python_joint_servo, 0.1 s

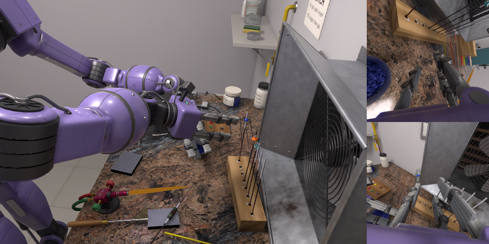R joints 88 53 -91 107 3 -47 -80, 685 3 240, 87 36 -34, 38 -92 0, 39. L joints 39 38 -24 85 -97 56 34, 625 68 87, 35 -74 -58, 8 -59 80, 39. Torso joints 544. Camera 567 -696 690, 1 84 -54, 100 2 4
right.servo_j([1.536, 0.930, -1.590, 1.871, 0.060, -0.822, -1.397])
right.gripper.move(0.039)
left.servo_j([0.686, 0.671, -0.421, 1.491, -1.688, 0.983, 0.589])
left.gripper.move(0.039)
torso.move(0.544)

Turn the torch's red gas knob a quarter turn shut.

right.servo_j([1.670, 1.036, -1.659, 1.927, 0.300, -0.712, -1.513])
left.servo_j([0.661, 0.681, -0.442, 1.551, -1.596, 1.061, 0.396])
